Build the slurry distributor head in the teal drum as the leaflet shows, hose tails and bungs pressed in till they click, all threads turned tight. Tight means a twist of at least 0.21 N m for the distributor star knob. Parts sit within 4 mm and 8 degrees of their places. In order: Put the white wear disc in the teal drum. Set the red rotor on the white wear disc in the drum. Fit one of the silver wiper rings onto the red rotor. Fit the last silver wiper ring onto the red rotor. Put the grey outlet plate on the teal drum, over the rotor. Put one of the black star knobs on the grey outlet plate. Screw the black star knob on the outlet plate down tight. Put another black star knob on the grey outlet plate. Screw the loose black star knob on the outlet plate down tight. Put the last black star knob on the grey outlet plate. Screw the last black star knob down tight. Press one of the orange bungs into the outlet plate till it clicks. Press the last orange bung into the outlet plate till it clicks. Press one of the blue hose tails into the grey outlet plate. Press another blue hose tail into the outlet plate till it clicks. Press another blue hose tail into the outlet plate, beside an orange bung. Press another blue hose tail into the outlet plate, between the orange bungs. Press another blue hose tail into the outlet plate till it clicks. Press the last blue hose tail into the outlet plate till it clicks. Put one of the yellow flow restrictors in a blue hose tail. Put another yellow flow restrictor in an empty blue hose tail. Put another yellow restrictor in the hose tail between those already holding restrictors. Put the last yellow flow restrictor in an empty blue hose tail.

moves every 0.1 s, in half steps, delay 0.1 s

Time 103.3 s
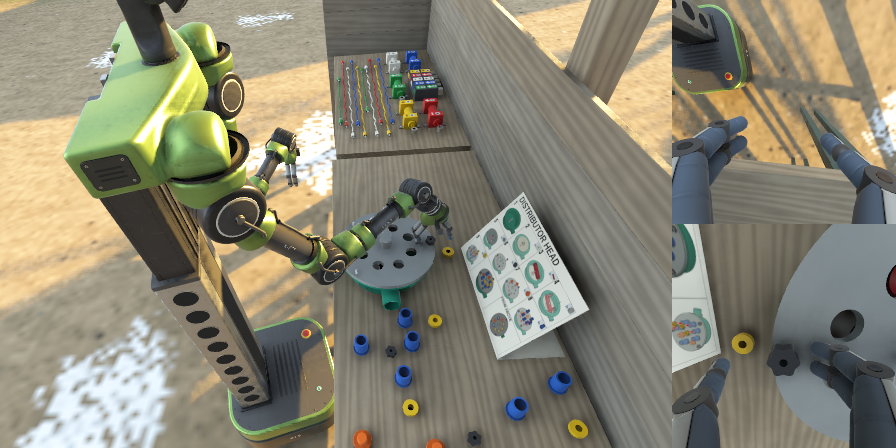C546 R566737457500600501401500486078t500437649i512533646m488532646e482689400 L441740555500600500495500600079t500549645i512453647m488452647e407699460

Rt500503497
Rt500508498
Rt500510499
Rt500511500
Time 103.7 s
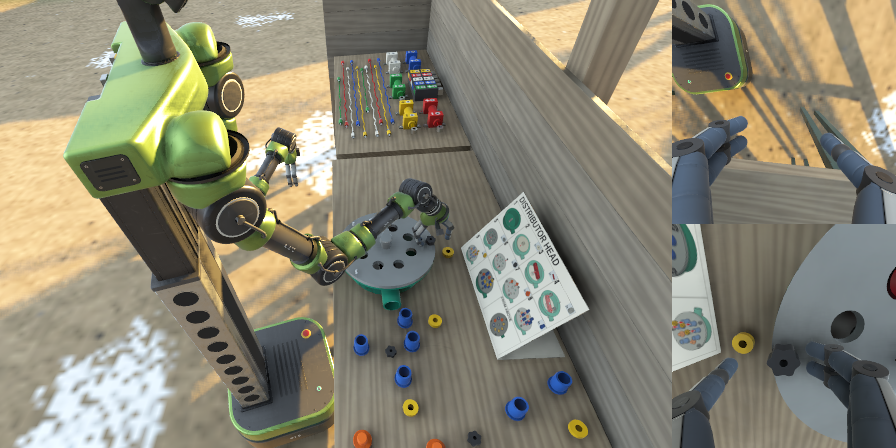C546 R566737457500600501401500486073t500441646i512532647m488532646e482689400 L441740555500600500495500600079t500549645i512453647m488452647e407699460

Rt500512500
Rt500513500i500495500m500495500
R501498496t500512500i500488500m500488500
R504496493t500512500i500488500m500488500
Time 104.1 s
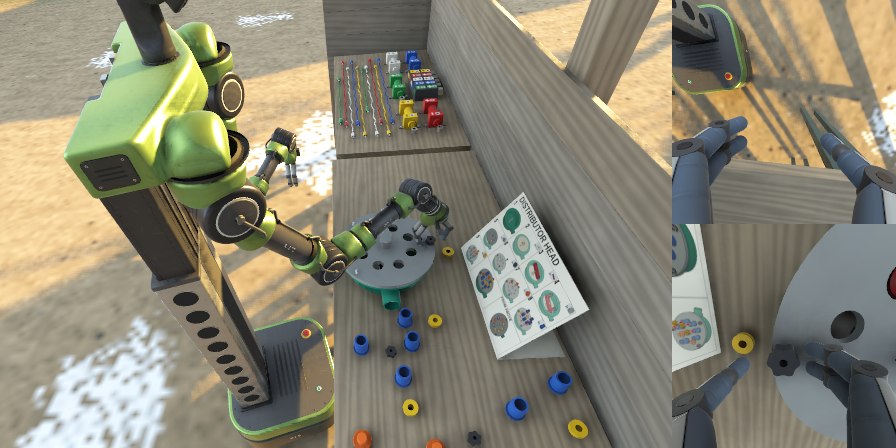C546 R566737457500600501401500486057t500456645i512530647m488530646e481689400 L441740555500600500495500600079t500549645i512453647m488452647e407699460

Rt500512500i500488500m500488500
Rt500512500i500495500m500495500
Rt500512500i500500499m500501500
Rt500512500i500501499m500501499
